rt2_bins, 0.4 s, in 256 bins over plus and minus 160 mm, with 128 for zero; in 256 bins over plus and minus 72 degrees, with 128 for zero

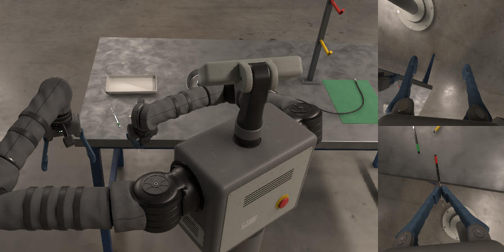R 544 -7 6, 45 -14 -88, -29 -96 0, 0. L 430 300 177, 0 0 -100, 35 94 0, 124. Camera -491 585 1090, 60 -48 -64, -60 -80 4

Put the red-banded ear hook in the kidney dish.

0 137 107 157 128 128 123 255 128 128 128 128 128 128 0
